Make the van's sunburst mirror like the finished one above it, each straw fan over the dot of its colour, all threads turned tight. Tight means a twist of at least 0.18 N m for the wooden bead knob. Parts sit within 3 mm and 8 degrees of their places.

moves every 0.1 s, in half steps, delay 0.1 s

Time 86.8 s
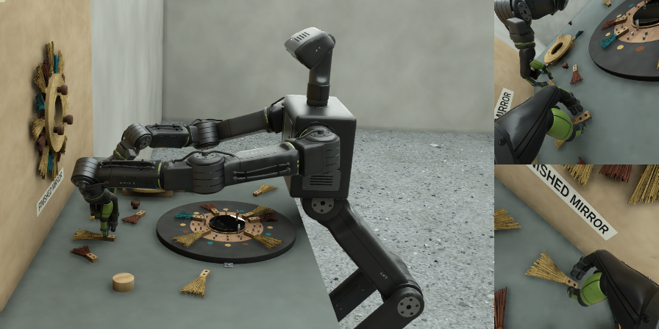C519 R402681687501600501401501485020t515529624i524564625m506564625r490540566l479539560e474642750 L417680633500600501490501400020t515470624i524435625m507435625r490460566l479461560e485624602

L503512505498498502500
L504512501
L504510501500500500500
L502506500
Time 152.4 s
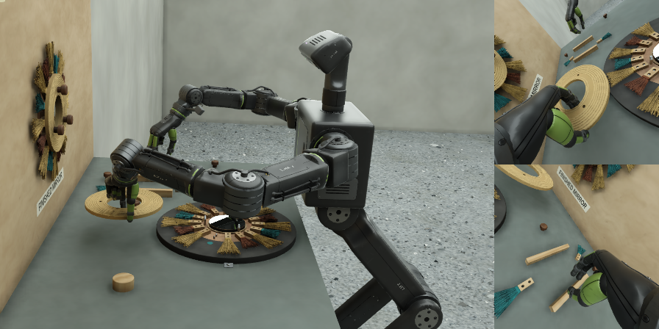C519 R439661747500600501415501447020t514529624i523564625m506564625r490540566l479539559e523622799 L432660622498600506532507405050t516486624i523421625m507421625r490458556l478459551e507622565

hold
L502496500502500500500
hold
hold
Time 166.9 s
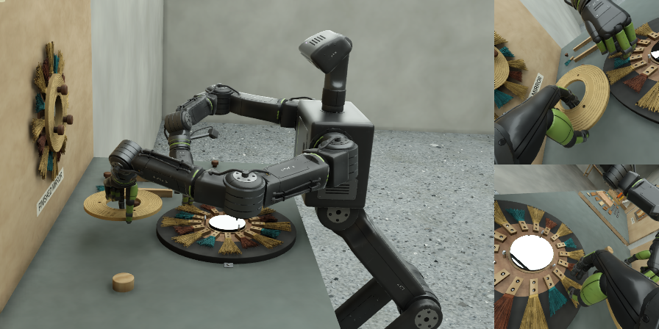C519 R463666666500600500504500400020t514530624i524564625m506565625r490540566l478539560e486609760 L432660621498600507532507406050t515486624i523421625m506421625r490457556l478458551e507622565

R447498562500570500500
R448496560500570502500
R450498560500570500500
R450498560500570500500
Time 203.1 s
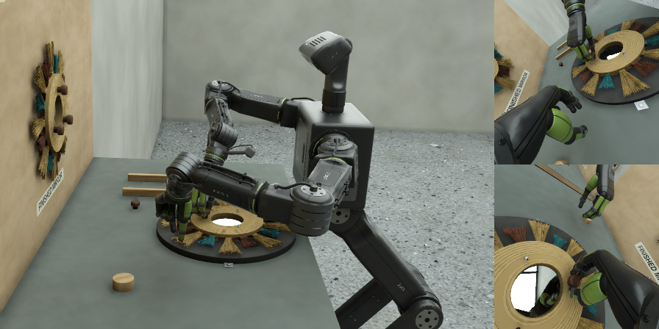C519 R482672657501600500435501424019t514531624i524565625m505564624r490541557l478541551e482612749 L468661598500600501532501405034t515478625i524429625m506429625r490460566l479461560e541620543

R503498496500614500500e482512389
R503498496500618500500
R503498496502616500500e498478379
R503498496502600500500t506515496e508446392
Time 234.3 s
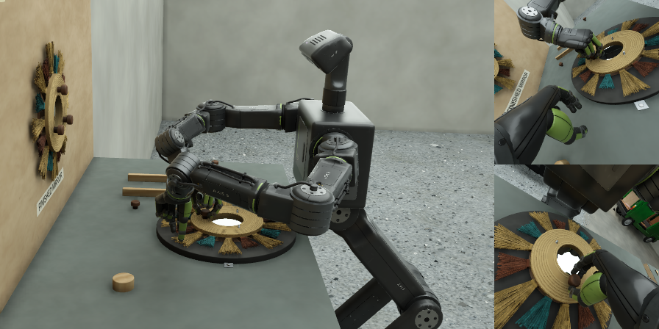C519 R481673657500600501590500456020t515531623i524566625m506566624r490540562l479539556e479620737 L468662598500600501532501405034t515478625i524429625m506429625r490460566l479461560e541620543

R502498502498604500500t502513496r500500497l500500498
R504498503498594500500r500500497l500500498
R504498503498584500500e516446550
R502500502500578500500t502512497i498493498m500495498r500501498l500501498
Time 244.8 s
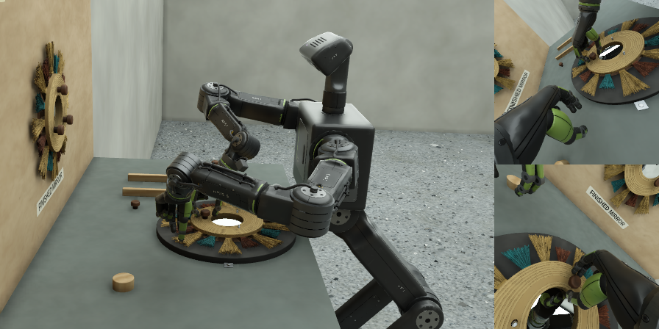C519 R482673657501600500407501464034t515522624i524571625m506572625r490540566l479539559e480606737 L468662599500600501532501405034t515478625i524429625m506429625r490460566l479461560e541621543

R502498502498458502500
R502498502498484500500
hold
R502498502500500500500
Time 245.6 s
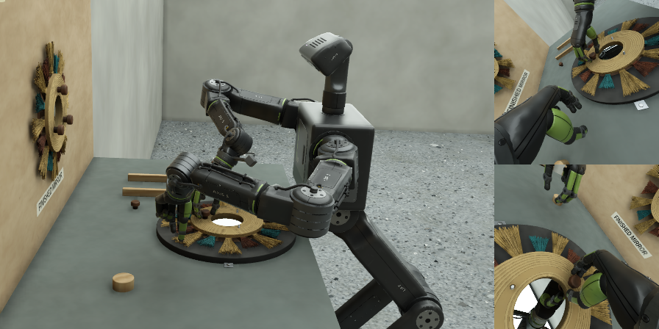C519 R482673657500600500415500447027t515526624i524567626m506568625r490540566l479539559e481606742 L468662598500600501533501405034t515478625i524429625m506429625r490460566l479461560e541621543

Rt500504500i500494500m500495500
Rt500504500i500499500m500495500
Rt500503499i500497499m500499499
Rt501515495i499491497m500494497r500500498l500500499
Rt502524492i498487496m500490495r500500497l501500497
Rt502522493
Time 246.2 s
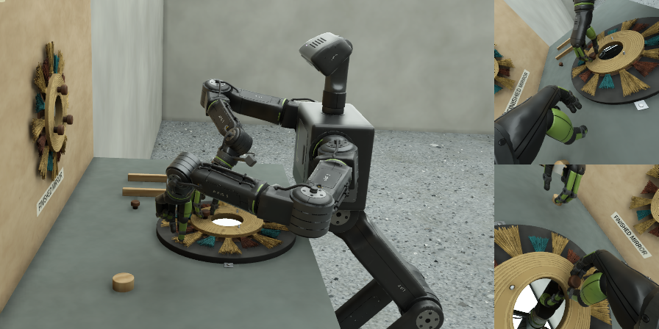C519 R482673657500600500415500447020t515529624i524565626m506565625r490540564l479539558e481606742 L468662598500600501532501405034t515478625i524429625m506429625r490460566l479461560e541621543

Ri498487496m499489496r500500497
R502498500500506500500r500500497l501500498
R502498500500514500500l500500498
R502498502500520500500t503522493r500500497l500500498
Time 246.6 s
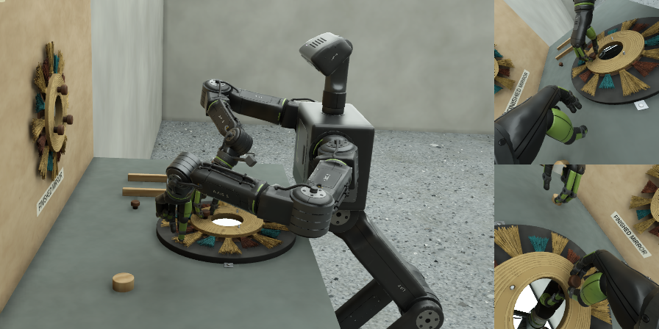C519 R482673657500600500414500449019t514529624i525564625m505564625r490540561l479539556e481606741 L468662598500600501532501405034t515478625i524429625m506429625r490460566l479461560e541621543

R502498502500522500500l500500498
R502498502500520500500t505524492i497487496m500489496r500501497l500501498
R500500502500520500500t506527490i497485495m500487495l500501498
R502500502500522500500t508530488i496484494m500486494l500501498
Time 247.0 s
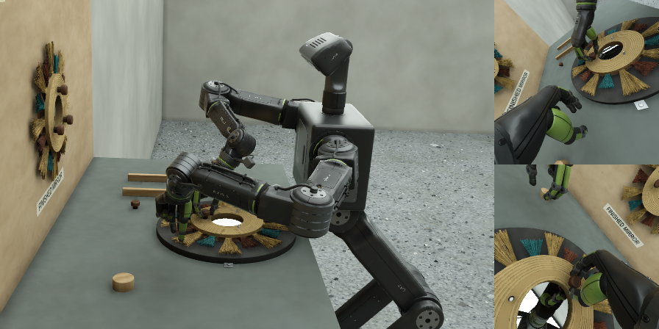C519 R482673657500600500407500463019t512530624i525563625m505564625r490541558l479540553e480607737 L468662598500600501533501405034t515478625i524429625m506429625r490460566l479461560e541621543

R502498502500522500500t509531487r499501498
R502500502500516500500l500501499
R501500504500512500500t511531487
R502498502500496500500t512531487m500485493r500502499
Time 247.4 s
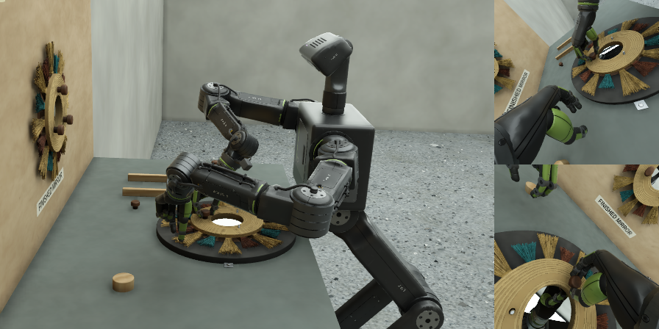C519 R482673657500600500403500475018t509530624i524562625m506565625r490542556l478541551e480607733 L468662598500600501533501405034t515478625i524429625m506429625r490460566l479461560e541621543

hold
Rt513531487
R502498502
hold
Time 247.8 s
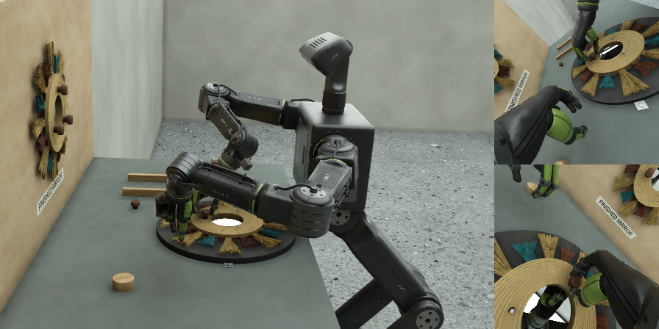C519 R482673657500600500404500472018t510530624i524563625m507564625r490543556l478541551e480607734 L468662598500600501532501405034t515478625i524429625m506429625r490460566l479461560e541621543

R502498502500502500500t513531487i497484494
R502498502500506500500
R502498502500508500500
R502498502500508500500t514531486
hold
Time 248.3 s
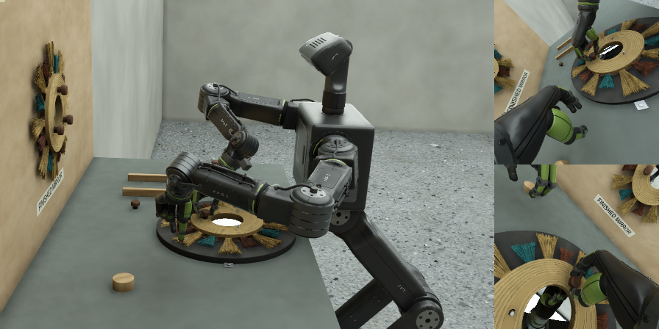C519 R482673657500600500403500476018t511530624i524563625m507564625r490543556l478541551e480607733 L468662598500600501533501405034t515478625i524429625m506429625r490460566l479461560e541621543

Rt515531486
hold
hold
Rt509518494i498491497m499491496
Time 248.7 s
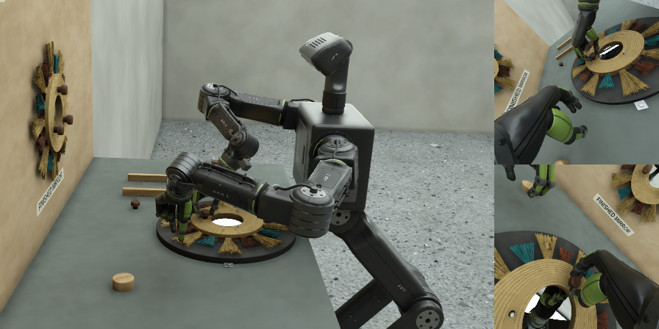C519 R482673657500600500403500476019t512530624i524563625m507564625r490543556l478541551e480607733 L468662598500600501533501405034t515478625i524429625m506429625r490460566l479461560e541621543

Rt500502500i500499500m500499500
Rt496498500i500502500m500502500
Rt496496500i500504500m500504500
Rt498493500i500507500m500507500r500499502l500499502
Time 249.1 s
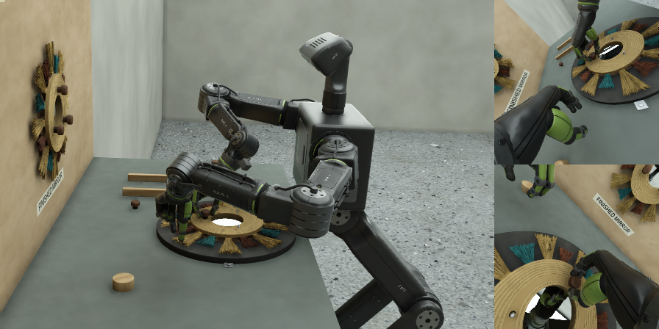C519 R482673657501600500403500477024t512527624i524565625m507567625r490543556l478541551e480607733 L468662598500600501533501405034t515478625i524429625m506429625r490460566l479461560e541621543

Rt501493500i500508500m500507500r500498504
Rt503496500i500505500m500503500r500496505l501498505
Rt503499500i500501500r500498506l501499503
R502492500m500498500r500500504 L499494506500498500500
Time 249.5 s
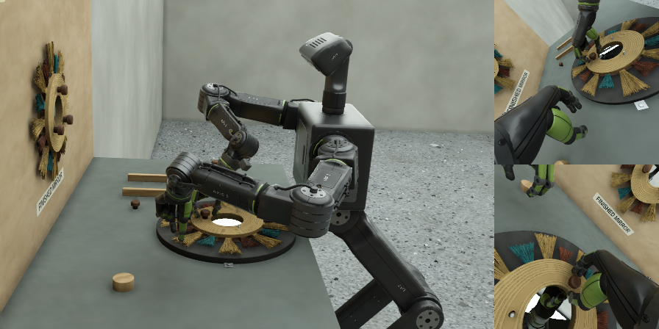C519 R482673657501600500403501477036t513521624i524572625m507573625r490540561l479539555e480607733 L468662598500600501532501405034t515478625i524429625m506429625r490460566l479461560e541621543

R502480502t501501500r500501503l500500502 L496488516500494500500
R501460508r500500502 L487486535500488500500
R500438518r500500502 L476490557500480500500
R494436533r500500502l500500502e513458540 L467496580500472500500
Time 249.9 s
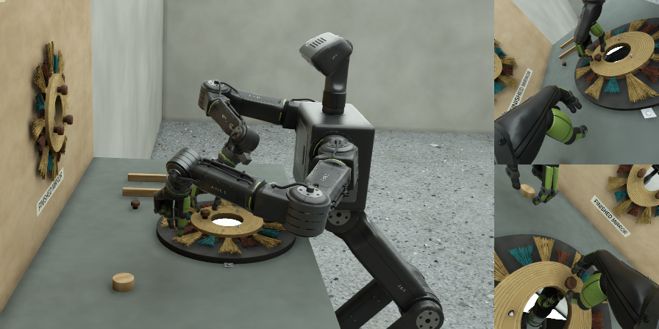C519 R481665658500600500403500477034t514522624i524571625m507571625r490540564l478539557e481603735 L465660605500600501541501409034t515478625i524429625m506429625r490460566l479461560e537621545

R486458557 L459498597498466502500
R482480578 L451496609498460502500
R475492598l501500501 L449496612500458500500e417488548
R471498609 L451498615502458500500
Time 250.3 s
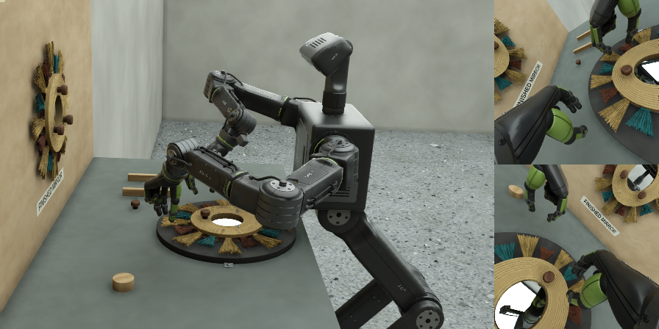C519 R477660673500600500403500477034t514522624i524571625m507571625r490541566l478539559e485600754 L455660627501600500564500423034t515478625i524429625m506429625r490460566l479461560e521620553

R473498613 L451496613500458502500
R473498611e569514620 L451496611500458502500
R473498611e580514611 L451498611500458502500
R473498611 L451498611500458502500
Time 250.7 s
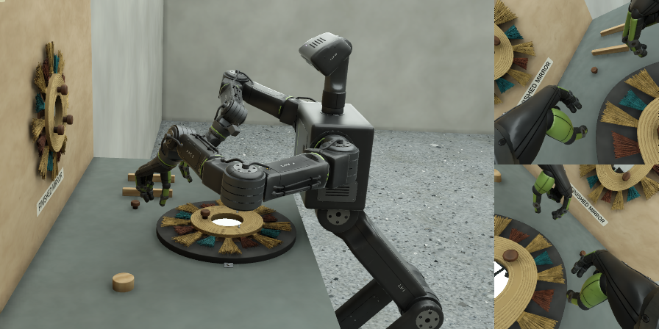C519 R471660698501600500403500477034t514522624i524571625m507571625r490541566l479539559e500604780 L445660651500600500584500446034t515478625i524429625m506429625r490460566l479461560e502617571

R471498611 L451498611500458500500
R471498609 L451498609500458500500
R473498609 L451498609500458502500e450490637
R475496602 L454510601500460502500e464494634
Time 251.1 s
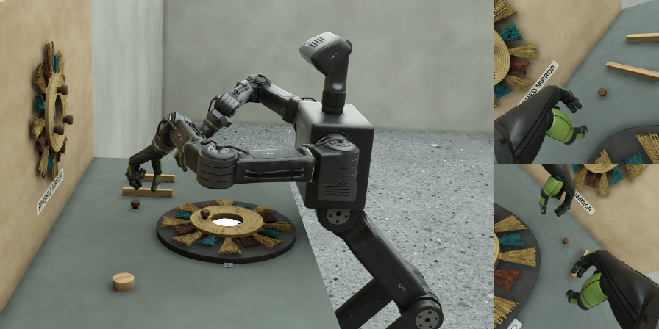C519 R465660722501600499403500477034t514522624i524571625m507571625r490541566l479539559e521610798 L434660676500600500597500474034t515478625i524429625m506429625r490460566l479461560e489616598

R478496588 L460532588500466502500e478510624
R483502566 L469552565500474500500e489524599
R489514541 L481562538500482500500e497532568
R495516520 L489556519502490500500e501534536
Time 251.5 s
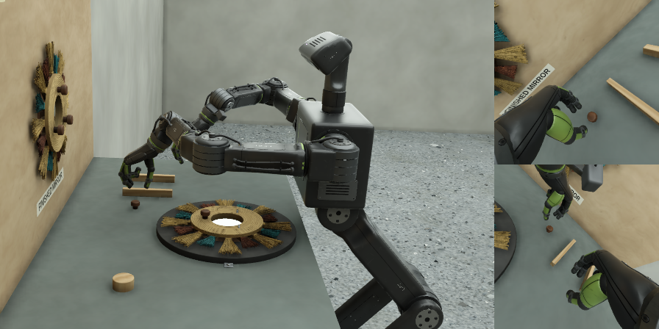C519 R461662737501600499403501477034t514522624i524571625m507571625r490541566l479539559e532614803 L427670691500600500600500494034t515478625i524429625m506429625r490460566l479461560e486619619

R499506506 L497540506502496502500e499522520
L500524498
L504514497
L502502498
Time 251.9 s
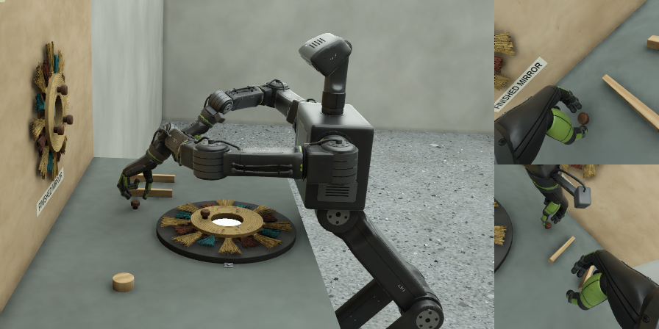C519 R461663738501600500403500477034t514522624i524571625m507571625r490541566l479539559e533614803 L427676692500600500600500496034t515478625i524429625m506429625r490460566l479461560e486623621

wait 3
L502498498
hold
R503498496 L503498496
L503498494
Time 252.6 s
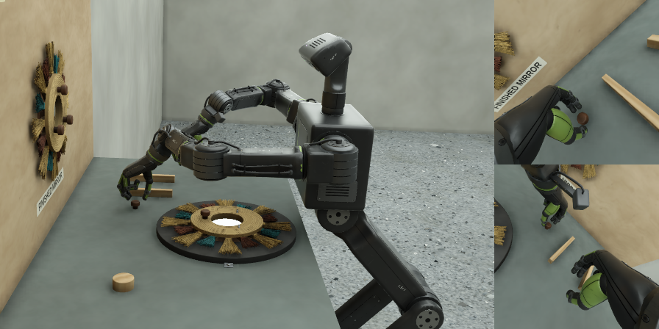C519 R461663738500600500403500477034t514522624i524571625m507571625r490541566l479539559e533614803 L427677692500600500600500496034t515478625i524429625m506429625r490460566l479461560e486623621

R503498496
hold
hold
L500500498
L498504498
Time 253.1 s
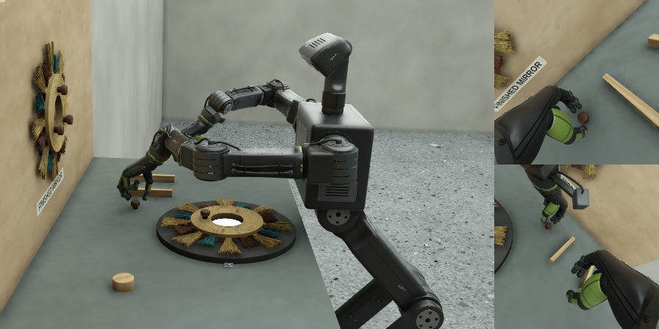C519 R461663738501600500403500477034t514522624i524571625m507571625r490541566l479539559e533614803 L426677692500600500600500496034t515478625i524429625m506429625r490460566l479461560e486623620

L500512498
L502518498
L502518498
L502512498
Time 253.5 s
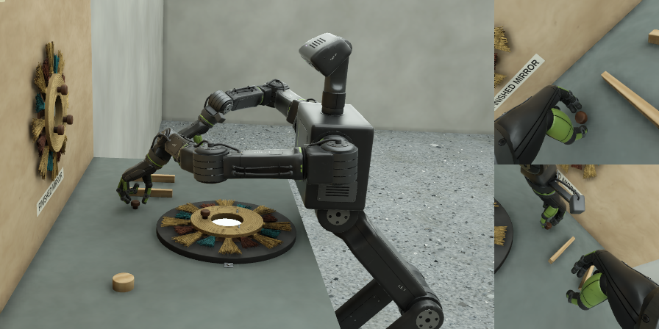C519 R461663738501600500403500477034t514522624i524571625m507571625r490541566l479539559e533614803 L426681692500600500600500496034t515478625i524429625m506429625r490460566l479461560e486625621

L502506498
hold
hold
hold
Lt500488500i500511500m500512500
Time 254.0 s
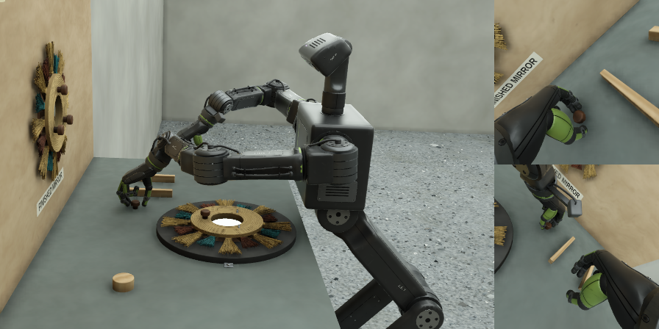C519 R461663738501600500403500477034t514522624i524571625m507571625r490541566l479539559e533614803 L426682692500600500600500496034t515478625i524429625m506429625r490460566l479461560e487626621

hold
Lt500497499i500506500m500505499
Lt501493498i499500499m500501498r500500499l500500499
Lt501486495i499502498m499503497r500500497l500500497
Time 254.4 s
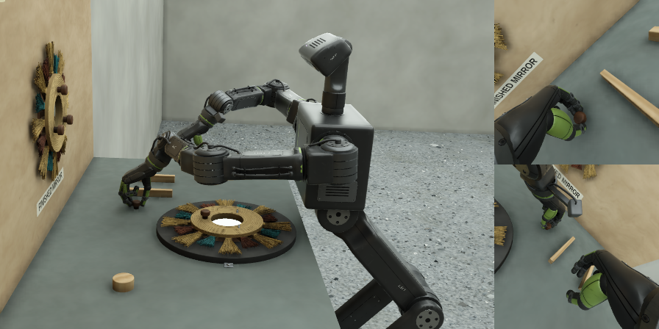C519 R461663738501600500403500477034t514522624i524571625m507571625r490541566l479539559e533614803 L426682692500600500600500496022t515473625i524436626m507436625r490460566l479461560e487626621

Lt502480494i499506498m499506497l501500497
R501496504500498500500 L502490498t502484495i499508498m499507497r500500497
R500496514500496500500 L502478498t501485496i499509498m500508497r500500497l501499497
R496496534500492500500 L505456495500496500500t501486496
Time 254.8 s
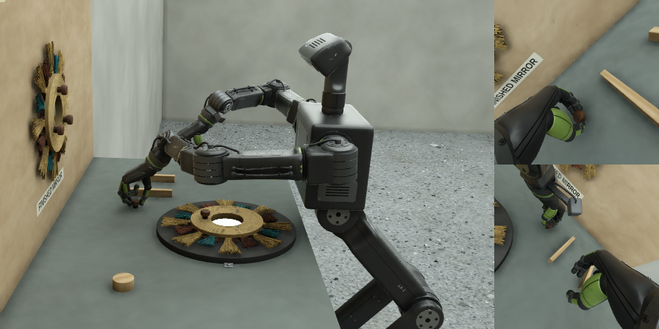C519 R461663740501600500403501476034t514522624i524571625m507571625r490541566l479539559e534615804 L426680692500600500600500496019t515469624i524434625m506435625r490460562l479461556e486625621

R492496559502486500500 L514434488500490500500r500500497
R487494585502480500500 L529426478500480500500r500500497l500500498e498456484
R484492605500474500500 L549432464500466500500
R481492614500472500500 L567444450500452500500
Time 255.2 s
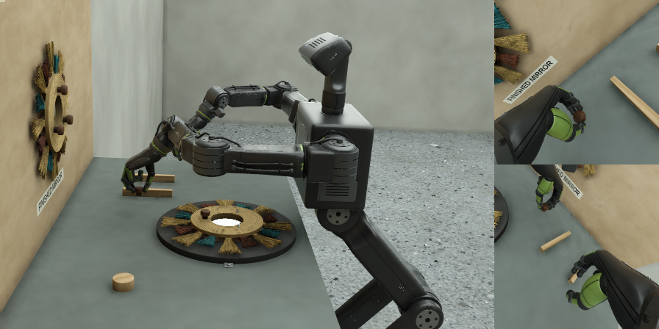C519 R458662757501600500407501462034t514522624i524571625m507571625r490541566l479539559e544617806 L432666687499600500599501511019t515470624i524435625m506436625r490460559l479460553e486617617

R481494616500470500500 L581456436500442498500m500507498r500499498l500499498
R481494616502470500500 L590470429500436498500e503470474
R481494616502470502500 L592486427498432498500e507450479
R481494616502470502500 L592494427498432498500r499499499l500499499e508442485
